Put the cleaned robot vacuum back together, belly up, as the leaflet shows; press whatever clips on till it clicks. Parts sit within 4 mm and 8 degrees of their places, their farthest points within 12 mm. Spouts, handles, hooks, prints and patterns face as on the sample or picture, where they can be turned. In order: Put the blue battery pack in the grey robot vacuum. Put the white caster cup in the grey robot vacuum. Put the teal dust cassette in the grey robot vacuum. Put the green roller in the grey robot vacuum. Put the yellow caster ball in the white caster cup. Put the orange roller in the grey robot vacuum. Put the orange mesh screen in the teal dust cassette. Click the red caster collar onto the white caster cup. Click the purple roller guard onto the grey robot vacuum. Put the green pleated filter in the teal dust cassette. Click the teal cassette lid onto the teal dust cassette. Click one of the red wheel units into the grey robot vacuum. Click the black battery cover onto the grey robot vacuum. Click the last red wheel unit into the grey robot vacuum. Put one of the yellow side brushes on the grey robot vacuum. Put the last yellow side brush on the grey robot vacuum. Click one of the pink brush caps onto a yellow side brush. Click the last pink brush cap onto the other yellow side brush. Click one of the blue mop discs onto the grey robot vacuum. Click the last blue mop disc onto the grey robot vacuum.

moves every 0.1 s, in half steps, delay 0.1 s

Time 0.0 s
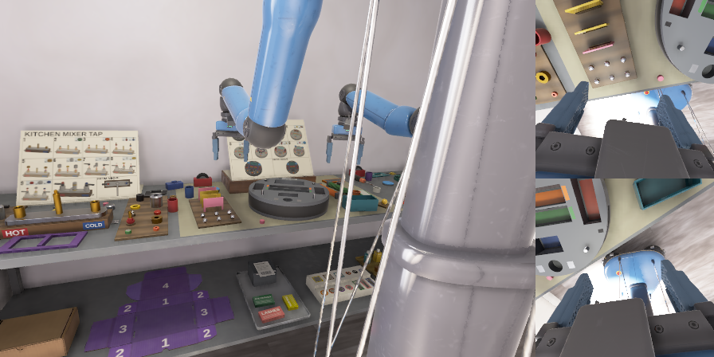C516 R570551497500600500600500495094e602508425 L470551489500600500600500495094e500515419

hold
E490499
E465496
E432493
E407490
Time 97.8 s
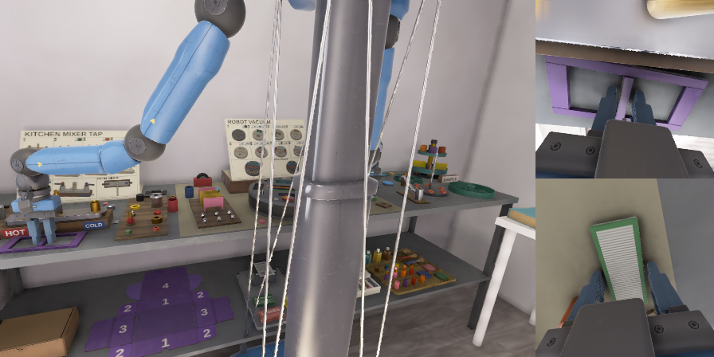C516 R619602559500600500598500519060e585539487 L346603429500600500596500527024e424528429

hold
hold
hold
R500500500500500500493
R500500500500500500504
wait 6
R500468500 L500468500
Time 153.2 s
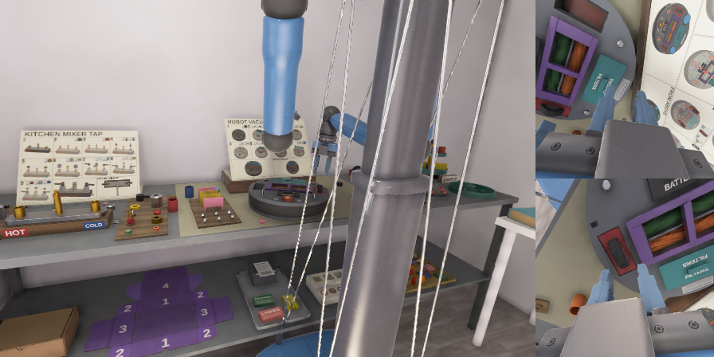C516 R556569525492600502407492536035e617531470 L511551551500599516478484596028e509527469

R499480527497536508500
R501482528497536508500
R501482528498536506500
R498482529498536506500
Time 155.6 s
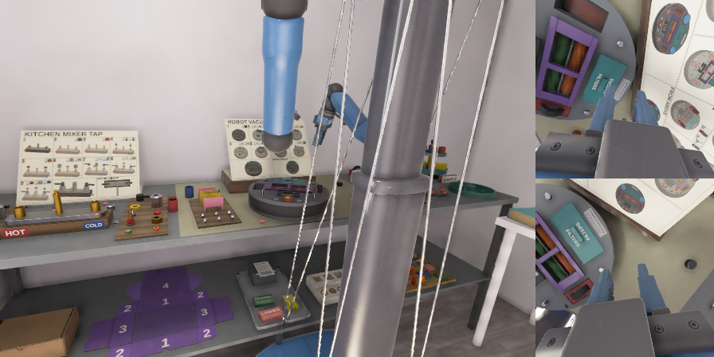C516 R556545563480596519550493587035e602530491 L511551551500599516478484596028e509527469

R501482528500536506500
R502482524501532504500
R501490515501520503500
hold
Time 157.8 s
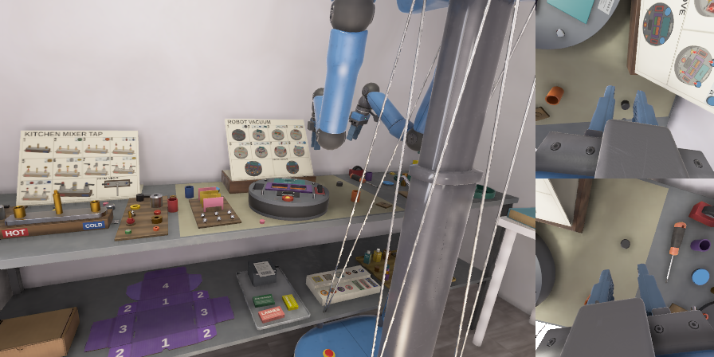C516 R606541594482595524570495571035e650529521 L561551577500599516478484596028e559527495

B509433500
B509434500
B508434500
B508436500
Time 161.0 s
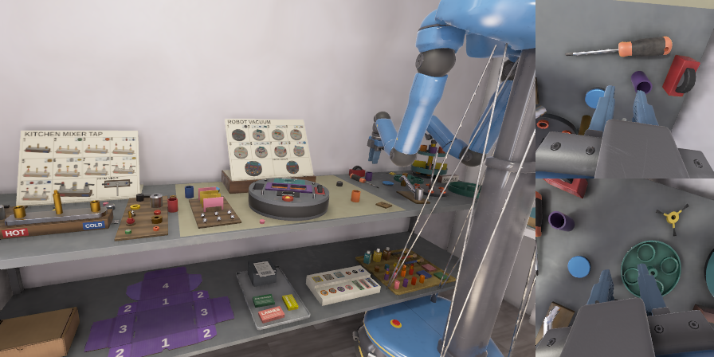C516 R689565636482595525570495571035e733552563 L643575619500599516478484596028e642550536

hold
hold
hold
R526508522499500497500 L492500535494500500500
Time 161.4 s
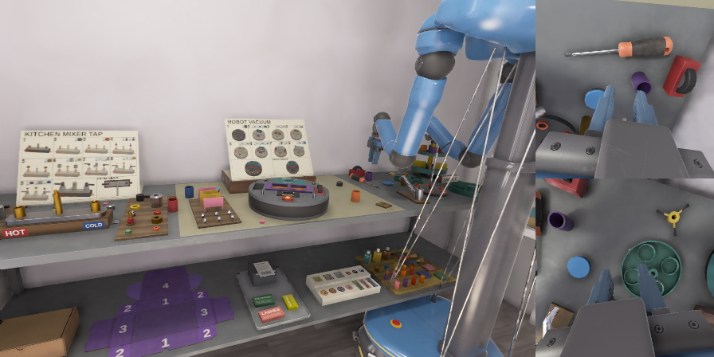C516 R689565636482595524570495571035e732552563 L643575619500599516478484596028e642550537

R553516547496500494500 L485500573487500500500
R565522568492500493500 L481500595481500500500
R562526577490500492500 L479504601477500500500
R539526586486500493500 L478504605483500500500
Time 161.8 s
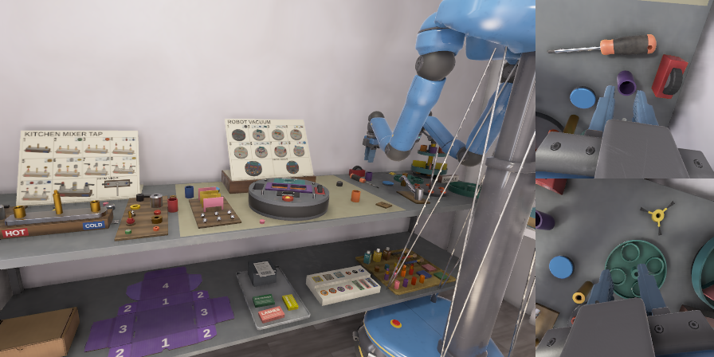C516 R698568645485597521570495571035e733551568 L641575632500600507478493597028e641544552

R513526589482502491500 L478510598
R490532588487502493500 L484532569
R478546579 L490548535
R481570555500500500500 L496534511
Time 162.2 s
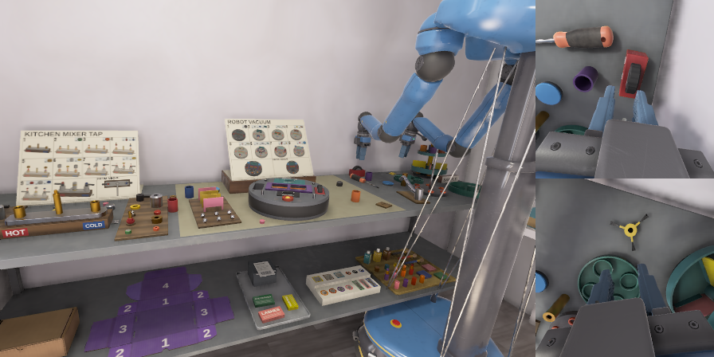C516 R703575664490599510570500571035e730544586 L636579652500600499478501598028e639528573

R490586528 L501510503
R497582509
R498566499
R499538497
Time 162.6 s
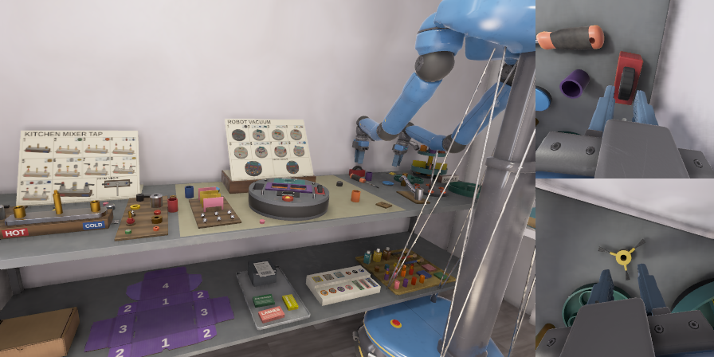C516 R700591673490599509570500571035e729541591 L636583653500600500478500598028e639527574

R498512499
R498502499
hold
hold
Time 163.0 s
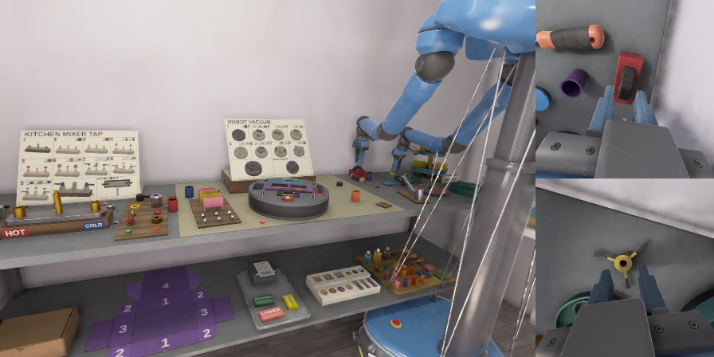C516 R700597672490599510570500571035e729542590 L636583653500600500478500598028e639527574

hold
hold
L502500501
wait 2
L500498500
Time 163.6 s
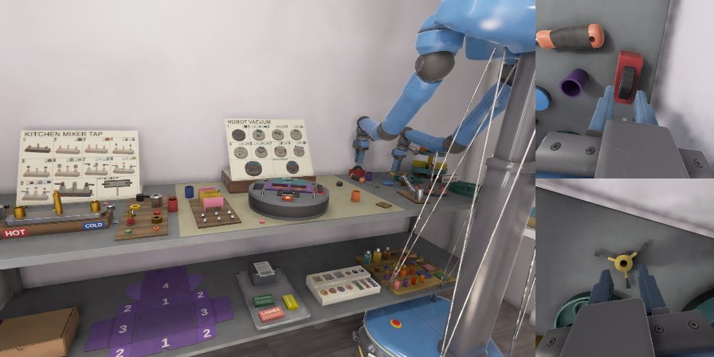C516 R700597672490599510570500571035e729542590 L636584654500600500478500598028e639527574

hold
R500506500 L500506500
R498518499 L497520501
R498526499 L497530503
R500526500 L499530502
R500520500 L500528500
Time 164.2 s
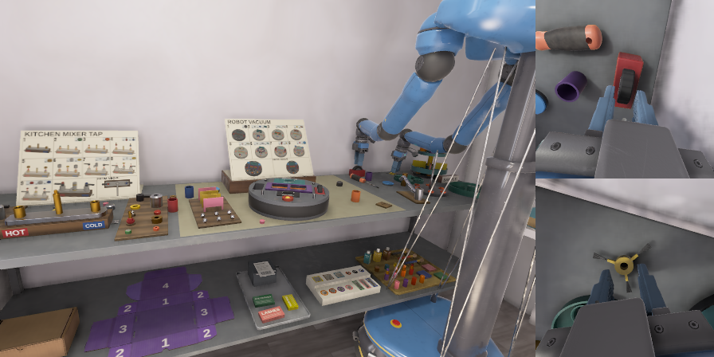C516 R700600672490599510570500571035e729542590 L636587654500600500478500598028e639527574

L500528500
L500520500
hold
L501502498
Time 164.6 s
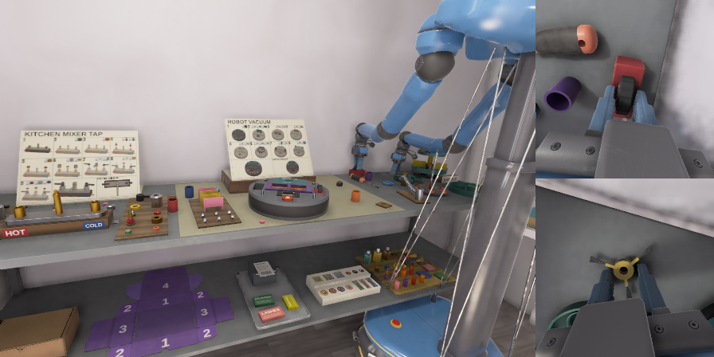C516 R700603672490599510570500571035e729541590 L636593654500600500478500598028e639526575

R500500500500500500487 L501500498500500500480
hold
hold
hold
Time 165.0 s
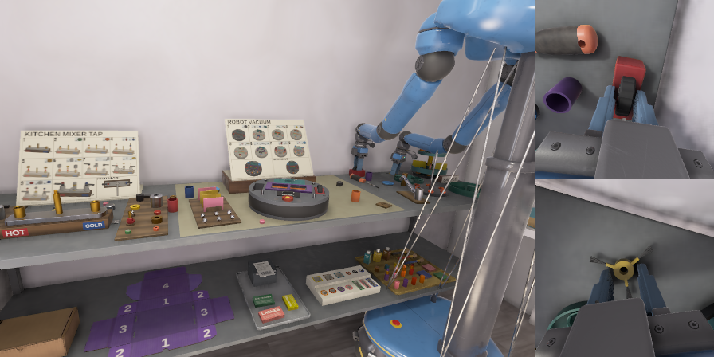C516 R700603672490599510570500571034e729541590 L636593654500600500478500598024e639526575

hold
hold
hold
R501500498500500500496
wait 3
R500468500 L500476500
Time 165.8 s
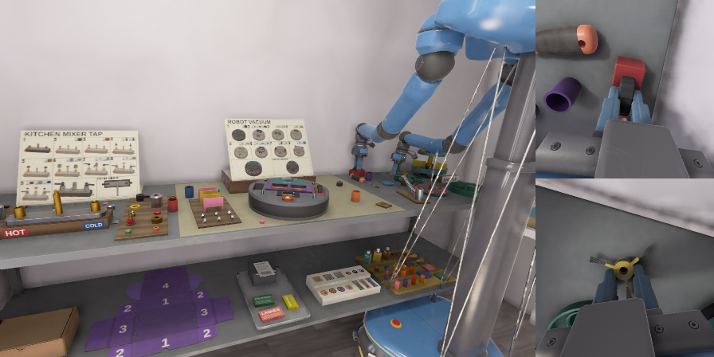C516 R700603672490599510570500571025e729542590 L636593654500600500478500598017e639526575

R500434500 L500450500
R500412500 L499422502
R502402494498498499500 L501406498500502500500
R504404476498488499500 L498410493500510500500
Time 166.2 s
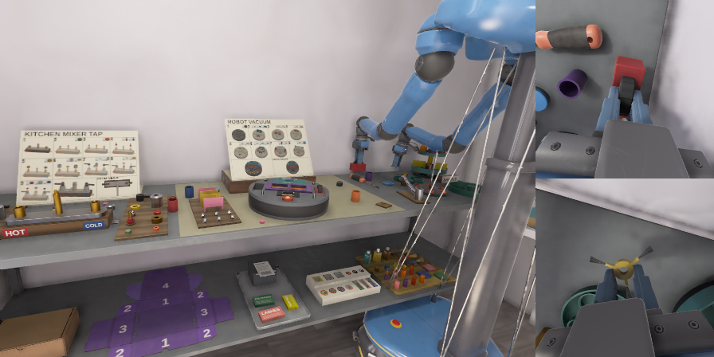C516 R700585672490599510570500572025e729541591 L636578654500600500479500598017e639527574

R508416454500478500500 L496426486500520500500
R512444432506474500500 L494446476506526500500
R511470415510474501500 L491462467510528501500
R498482404513472505500 L488480457514528503500
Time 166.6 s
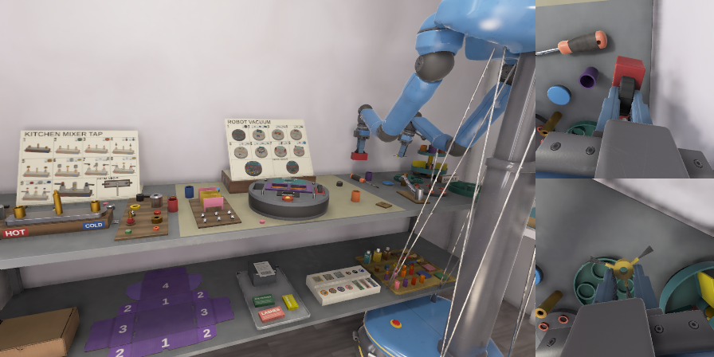C516 R702573661488599512558497581025e730544586 L635567650500600503494497600017e639528572

R482484400515472505500 L487488453518528502500
R461484406513472505500 L486496450520528505500
R444486412511472504500 L484498450517528506500
R438486417509472505500 L483500447513530507500
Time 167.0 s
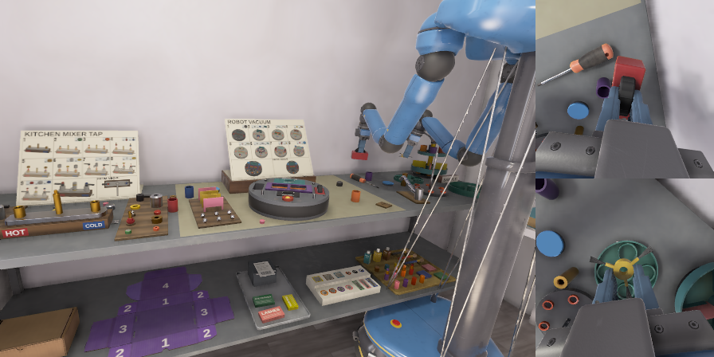C516 R696569641482596519541490591025e734552567 L632564640499599517516483597017e638539560

R436486418507472505500 L483500445510530508500
R436486418505472504500 L484498443509530510500
R440486419504472506500 L485498441509530512500
R448488431502476505500 L485498441509532512500
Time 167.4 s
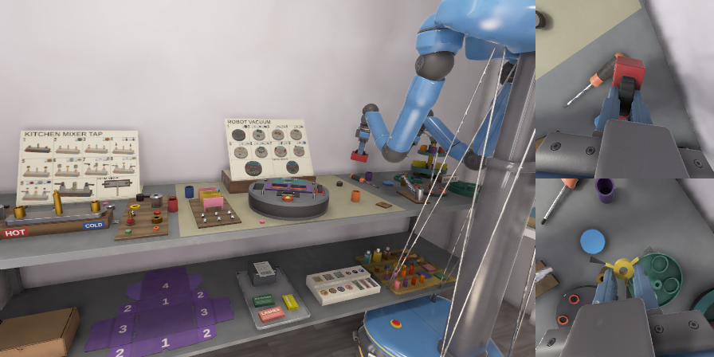C516 R682565623475595520521485597025e735554557 L628564628498597526539477589017e637547546

R459490447501482504500 L484498443506532513500
R477496470501490503500 L485500448504528512500
L486500455502528511500
R500500500 L492500474498548516500
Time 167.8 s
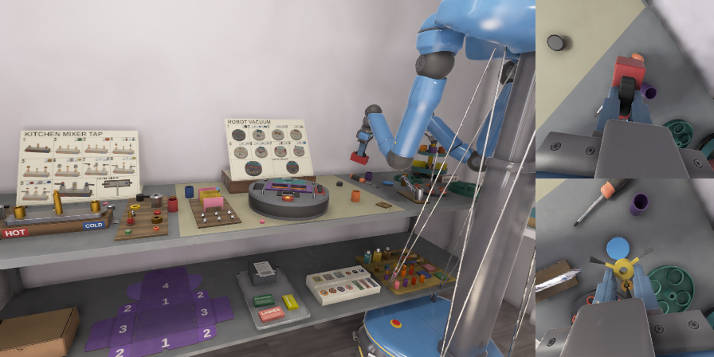C516 R675564613470594518511484598025e736554553 L625564616496595531560478577017e638552533

L499500491496570524500
L502500501495580526500
L502498501497582527500
L500498500497582527500
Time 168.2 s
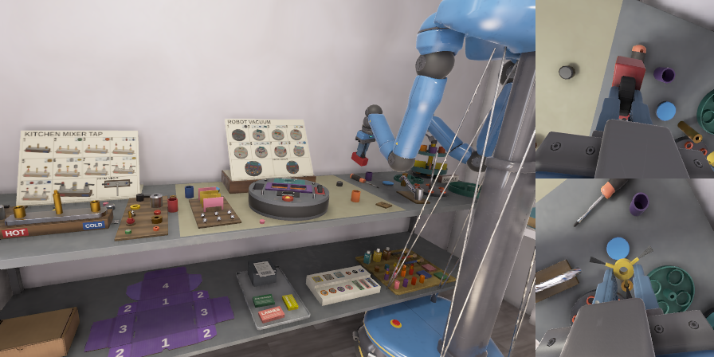C516 R675564613470594518511484598025e736554553 L624564614496595531593493536017e638552529

L501498498497574527500
L500498500498546516500
hold
L500500500500502500500
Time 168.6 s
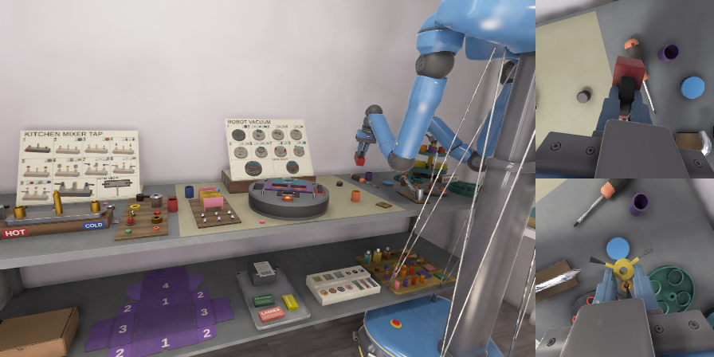C516 R675564613470594518511484598025e736554553 L624564614495595532599508493017e638552529

hold
L501498498
R500492500e499492502 L501490498e499492502
R501478498e499478502 L500476500e499478502
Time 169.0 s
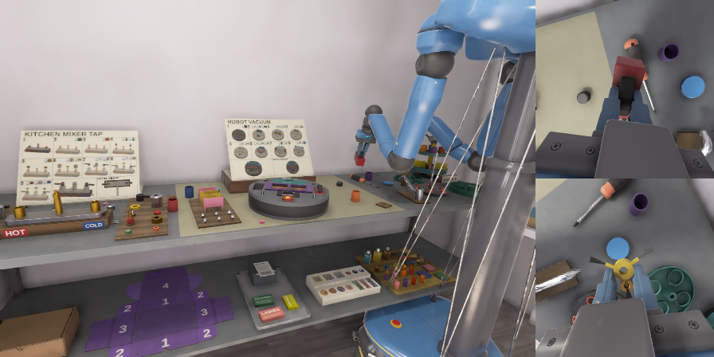C516 R675564613470594518511484598025e736554553 L624564614495595531599507493017e638552529

R501464498e499464502 L500464500e499464502
R501454498e497458503 L501454498e499458504
R500448500e494458506 L501446498e500458506
R500454500e496460505 L500450500500502500500e500458506
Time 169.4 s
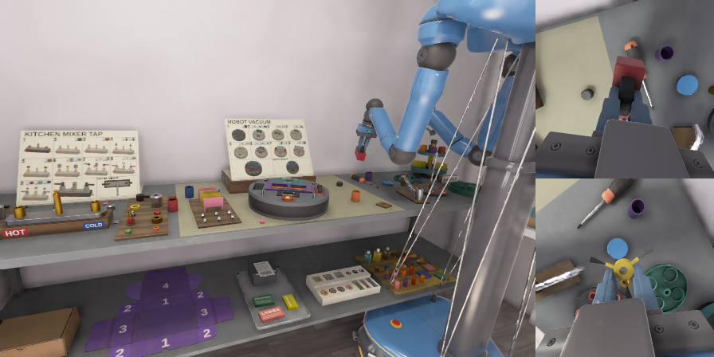C516 R675555613470594518511484598025e735548553 L624556613495595531599507493017e638546530

R500460500e499460502 L500458500e499460502
R500462500e500460500 L500462500e500460500
R501462498e500460500 L500462500e501460498
R501460498e500460500 L501460498e500460500
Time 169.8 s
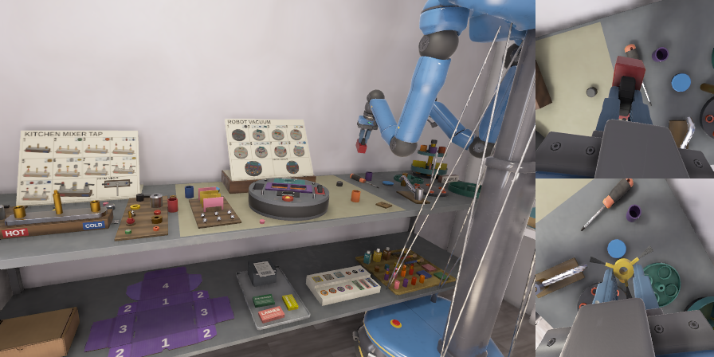C516 R675546613470594518511484598025e735539554 L624546614496595531599507492017e638537530

R501460498e500460500 L501458498e500460500
R500460500e500460500 L500458500e500460500
R500462500e500460500 L500460500e500460500
R500468500e503460497 L500468500e501462496
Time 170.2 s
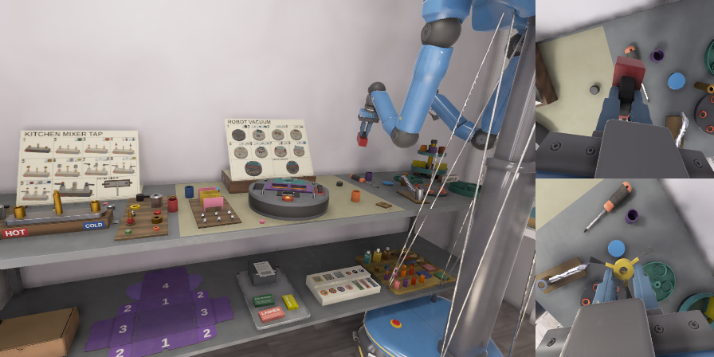C516 R675537613470594518511484598025e735530554 L624538614496595531599507492017e638528530

R501480498e505468493 L500480500e503470492
hold
hold
hold
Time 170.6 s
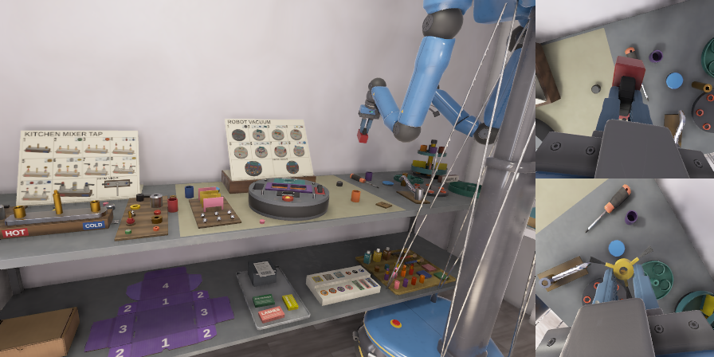C516 R675534613470594518511484598025e736524553 L624534614496595531599507492017e638522529

hold
hold
hold
B499503500
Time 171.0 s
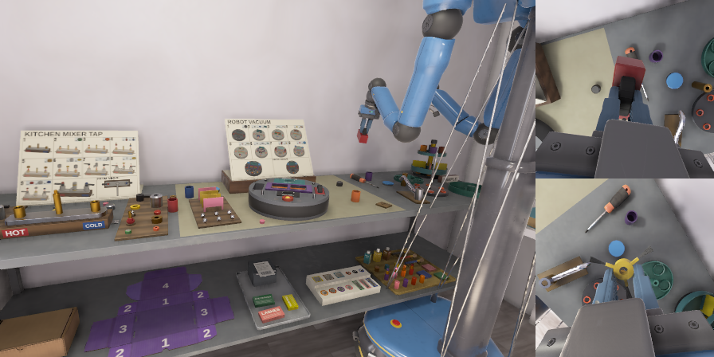C516 R675534613470594518511484598025e736524553 L624534614496595531599507492017e638522529

B498508500
B497512500
B496516500
B495521500
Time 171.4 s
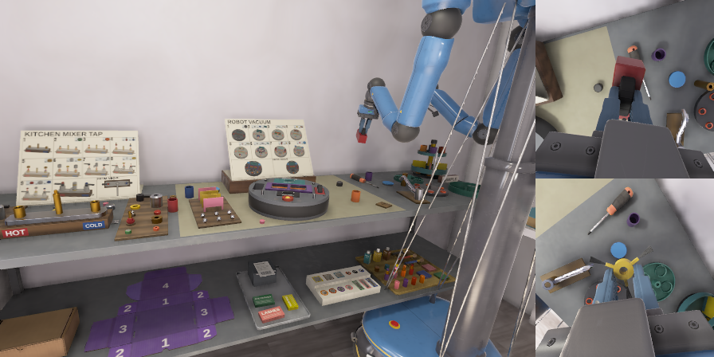C516 R673534611470594518511484598025e733524551 L621534612495595531599508492017e635522528

B494525500
B493529501
B491532501
B491535500
